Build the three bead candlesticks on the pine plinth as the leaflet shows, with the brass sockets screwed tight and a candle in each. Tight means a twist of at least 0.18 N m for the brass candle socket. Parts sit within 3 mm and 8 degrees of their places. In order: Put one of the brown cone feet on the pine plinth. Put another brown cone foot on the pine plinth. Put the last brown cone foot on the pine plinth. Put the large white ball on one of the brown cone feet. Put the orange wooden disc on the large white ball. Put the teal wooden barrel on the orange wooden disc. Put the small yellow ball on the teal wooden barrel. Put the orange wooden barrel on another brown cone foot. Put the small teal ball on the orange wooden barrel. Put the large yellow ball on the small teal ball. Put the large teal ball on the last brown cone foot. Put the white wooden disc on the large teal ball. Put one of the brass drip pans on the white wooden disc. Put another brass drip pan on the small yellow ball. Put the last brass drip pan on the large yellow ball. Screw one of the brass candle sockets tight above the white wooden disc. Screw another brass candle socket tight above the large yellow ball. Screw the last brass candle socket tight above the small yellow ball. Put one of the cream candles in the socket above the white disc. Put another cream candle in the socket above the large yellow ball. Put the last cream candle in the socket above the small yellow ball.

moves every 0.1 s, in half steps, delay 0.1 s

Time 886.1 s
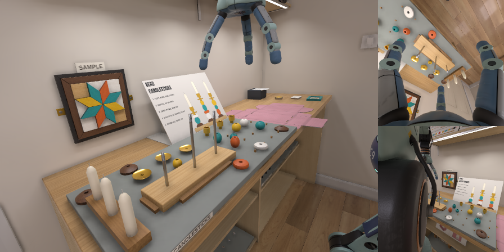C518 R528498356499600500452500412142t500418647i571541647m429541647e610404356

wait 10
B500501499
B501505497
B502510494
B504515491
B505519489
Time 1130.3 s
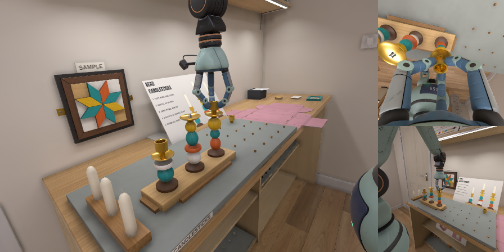C518 R515526382500600500591500542022t500480645i516508644m484511645e563408335

R500500500500540500500
hold
Ri472499485m518473482
hold
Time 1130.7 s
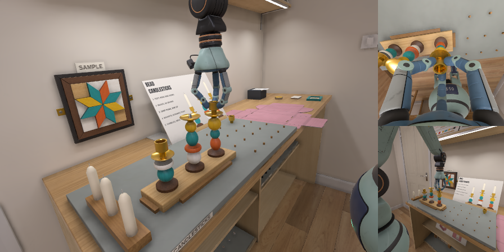C518 R515526382500600500599500515022t500480645i516506644m484512645e563408336

Rt500514493i479496489m517480487
Rt500505498i493499497m506493497
Rt500499500i501501500m499500500
Rt500497500i502502500m497501500
Rt500496500i502503500m496501500
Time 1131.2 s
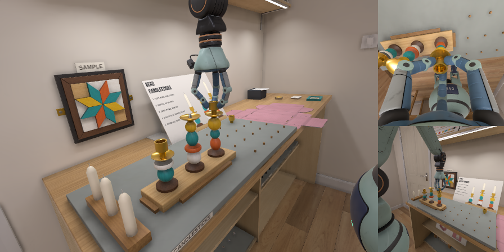C518 R515526382500600500599500514024t500480645i518506644m485514645e563408335

Rm497500500
Rt500499500m498500500
hold
R500496500
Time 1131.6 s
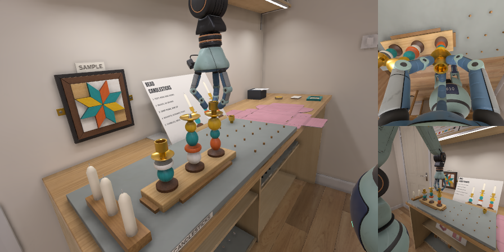C518 R515526382500600500599500514031t500476645i520508645m481514645e563408335

R500474500
R501456506
R513468536i501501500m499500500
R527490572t500498501i503503501m497500501
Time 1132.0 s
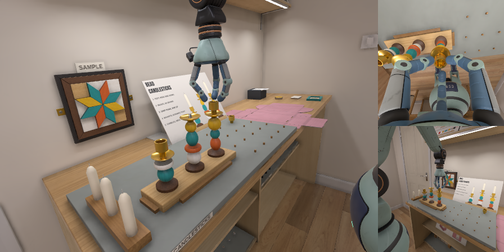C518 R515520383500600500599500514031t500476645i520509645m481514645e565406334

R534512595t500497501i503504501m496500501
R535524601t500497501i503504502
R537530599t500498501
R537534601t500498501
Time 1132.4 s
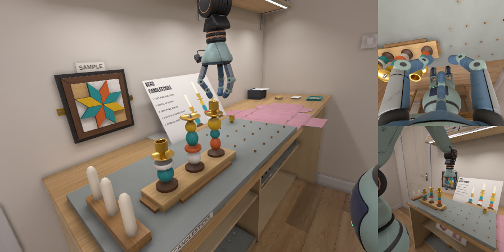C518 R522522403500600499599500514037t500474646i523512646m477514646e564410343

R537536601502498500500i501501500m499500500
R537536601
R537536599
R537538601
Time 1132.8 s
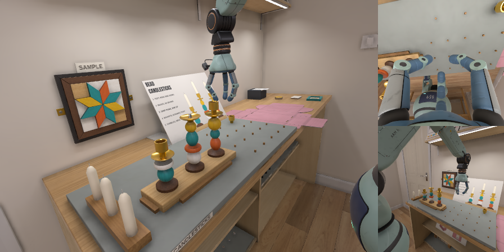C518 R530530425500600499599500515039t500472647i524513646m476514646e562419358

R534536597
R537538599502498500500
R536538597
R537540599
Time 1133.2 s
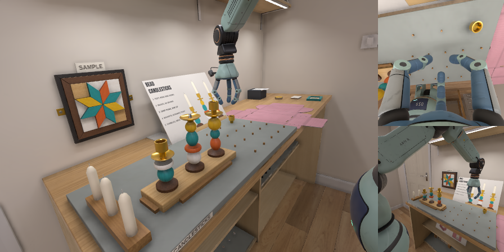C518 R538538447500600499599500516040t500472647i524514646m476514646e563432373

R534542597
R531544592
R525540570
R518534547
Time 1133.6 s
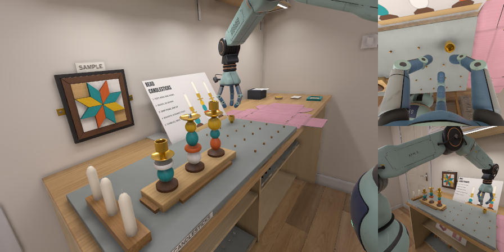C518 R545547467500600499599500516040t500472647i524514646m476514646e566452388

R509520525
R502508510
hold
hold
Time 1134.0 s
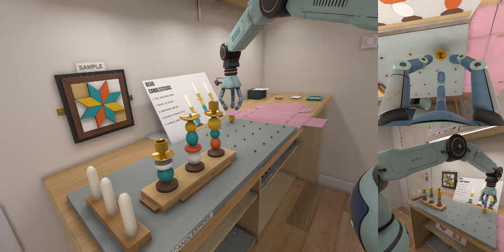C518 R547550472500600500599500516040t500472647i524514646m476514646e567461392

R498514500
R498530500
R500542498
R500544498t500507499i495498500m504497500
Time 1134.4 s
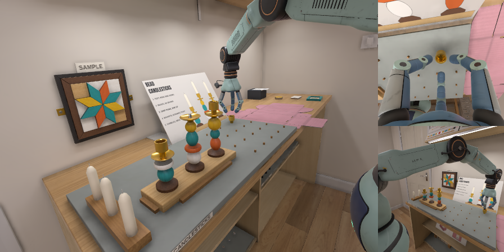C518 R547555472500600500599500516040t500472647i524514646m476514646e567462393

R500538500t500505500i497498500m503498500
R500532500t500505498i494497498m505497498
R500516500t500503500i497498500m503498500
R500506500t500504501i497498501m503498501
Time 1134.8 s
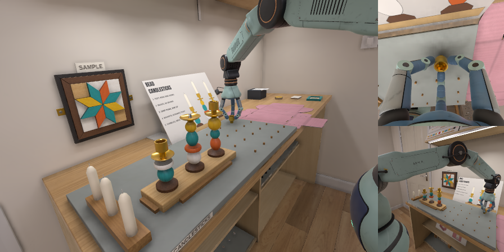C518 R547562472500600500599500516030t500478646i520511646m480512645e567467394

Rt500503501i498499501
Rt500499500i496498500m503498500
Rt500502499i498499499m502499499
Rt500508497i492495496m508495496
Rt500513495i487492493m514492493
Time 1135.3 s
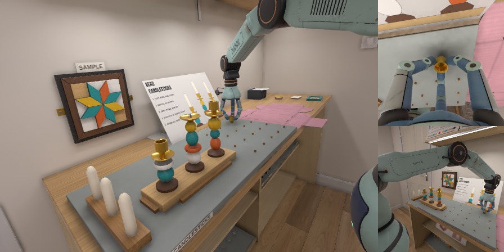C518 R547563472500600500599500516026t500479647i518510647m482511647e567467394

R500498500t500514494i484491491m516491491
R500488500
R500476500
R500468500
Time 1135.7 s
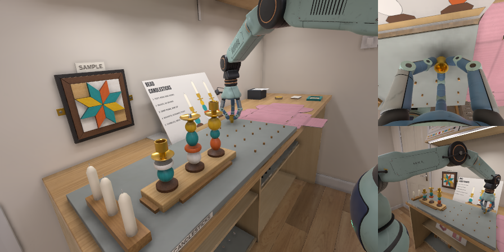C518 R547562472500600500599500516023t500482646i517510646m483510646e567466394

R500464500
R500476500
hold
hold
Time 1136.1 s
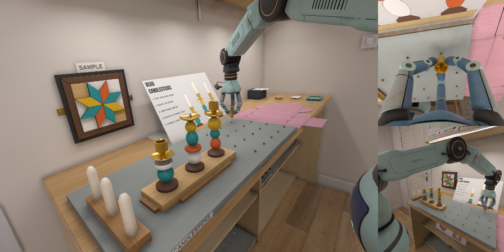C518 R547555472500600500599500516023t500482646i517510646m483510646e567463393

hold
R494476489500492500500
R487452474500480500500
R478440451500452502500
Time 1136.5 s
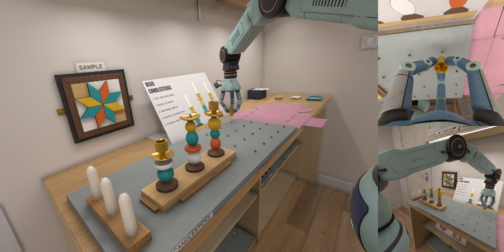C518 R546552470500600500598500520023t500482646i517510646m483510646e567461392

R470442435500426500500
R470450433500408500500
R471460437498398500500
R471468439498398500500m514490492
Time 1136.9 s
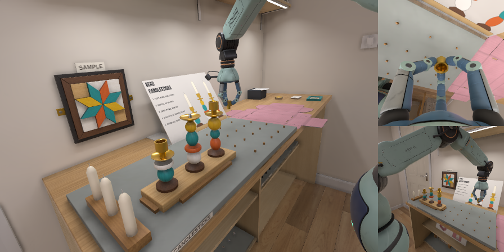C518 R540540457500600501571499571023t500482646i517510646m483510646e565443382

R471470439498396500500
R471470437498396500500
R471470437498396500500
R471472437500398500500
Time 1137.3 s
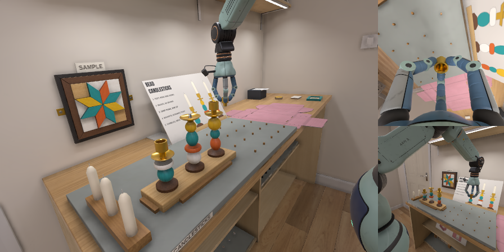C518 R534534443500600501500499600023t500481646i517510646m483510646e563432373

R471474437498398500500
R471474437498396500500
R471476437500396500500
R471476437500398500500
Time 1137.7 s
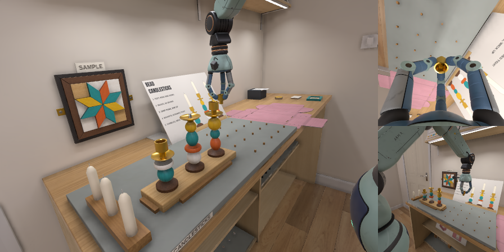C518 R527528429499600501430499572023t500481646i517510646m483510646e561423363

R471476437498396498500
R471476439498398498500
R469476439498398500500
R469476437498398500500
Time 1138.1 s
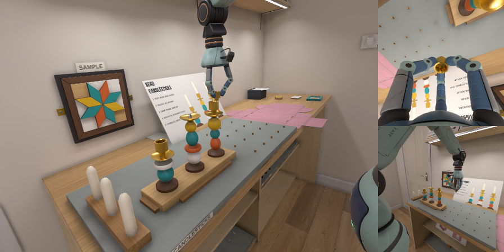C518 R521523415500600500400500502023t500481646i517510646m483510646e561417353

R470476435498396500500
R470476435498398500500
R471476437498398502500
R471478439500398502500
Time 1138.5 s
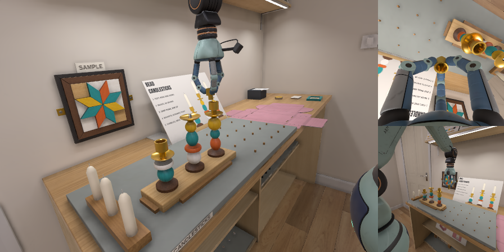C518 R515518401500600500428500431023t500481646i517510646m483510646e562412344

R471480437500398500500
R470480435498396500500
R470482435498396500500
R468484433498396500500
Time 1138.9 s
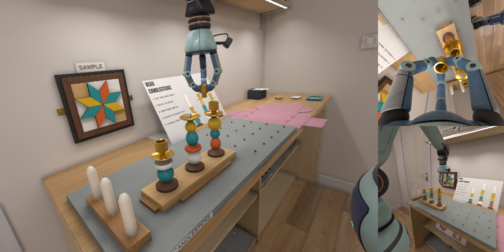C518 R508513387500600500498500400023t500481646i517510646m483510646e563408336

R468486431498402500500
R464494426500410500500
R464504422500422500500
R470520435498446500500
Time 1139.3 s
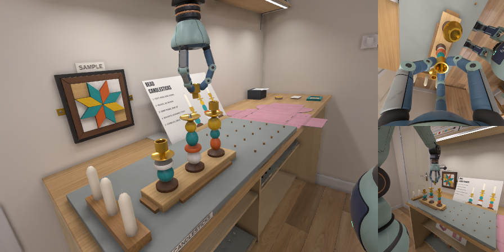C518 R501511371501600501565500424023t500481646i517510646m483510646e564406330

R482532461498476500500
R492524483498492500500
R499508496
hold
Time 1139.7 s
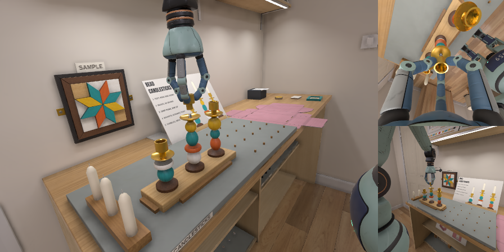C518 R497516363501600500578500437023t500481646i517510646m483510646e561406328

hold
R498508502
R498518502
R498522500
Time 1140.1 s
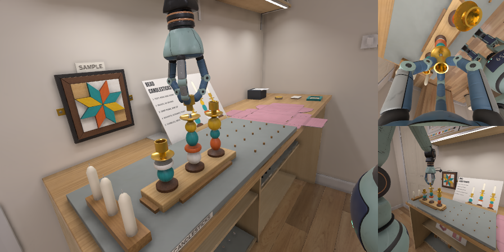C518 R497517363500600500577500437023t500481646i517510646m483510646e561406329

R500520500500508502500
R500512500500550502500
R500504500500594500500
R498504500500614498500
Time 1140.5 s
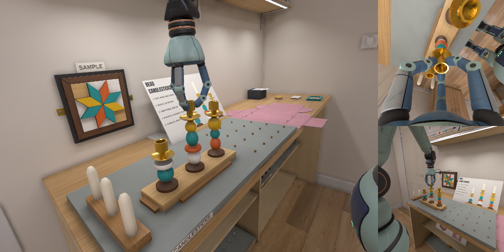C518 R497520363499600500559500419023t500482646i517510646m483510646e560407329

R498504500500620498500
R500504500500618500500
R500504500500618500500
R498504500500622498500
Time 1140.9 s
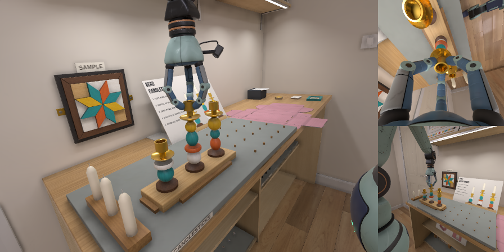C518 R497520363499600500476500403023t500482646i518509646m484511646e560407329

R498504500500622498500
R498504500500618500500
R498504500500620500500
R498504500500620500500
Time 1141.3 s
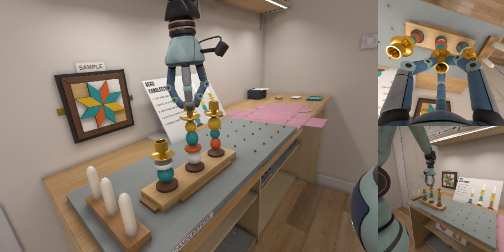C518 R498520363500600500409500458023t500482646i518509646m484510645e560407329

R496504501500622498500t500513494m512489493
R496504501500620500500
R498504500500620500500
R498504500500620500500i484493493
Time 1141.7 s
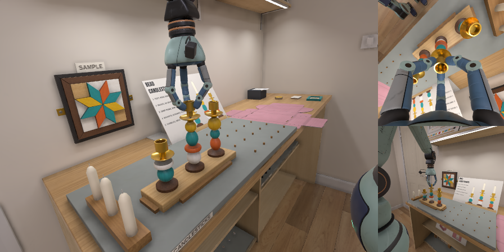C518 R497520363500600500411500546023t500481646i517509645m483509645e559407330

R498504500500618500500
R498504502500618500500
R498504502500622500500
R498504502502622498500
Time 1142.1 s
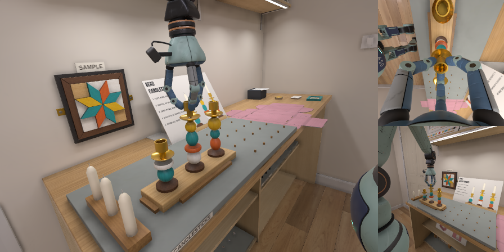C518 R497520363500600500480500598023t500481646i517509646m483509645e560407330

R498504502502618498500
R498504502500618500500
R498504502500622500500
R500504500502620500500i486492493m515491493
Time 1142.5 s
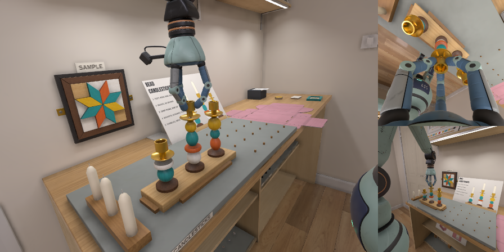C518 R497520363500600500564500577023t500481646i516509646m482509646e559407330

R500504500502620500500
R500504500500620500500
R498504502500612498500t500510496i489494495m511493495
R498504500500570498500t500503499i496498499m504497499
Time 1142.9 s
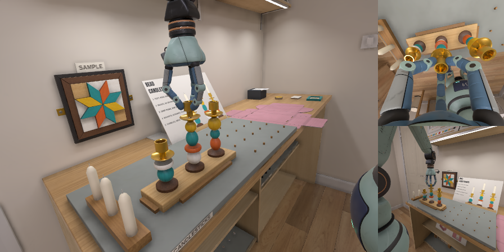C518 R497520363499600500600501499023t500482646i517509646m483510646e560407329

R500502500t500499500i501500500m499500500
R500502500500504500500t500496500i502501500m497501500
Rt500496500i502502500m497501500
hold
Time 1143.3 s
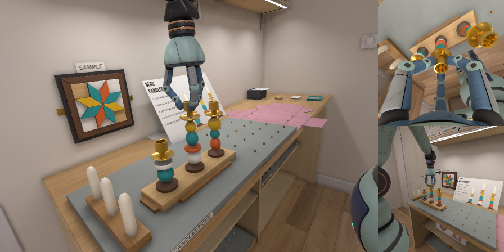C518 R497521363500600500598500479027t500479646i519511646m481511646e559407330

hold
Rt500499500i501501500
Rt500499500
Rt500498500i501500500m499501500
R502498500500492500500i501500500
R502498500500452500500
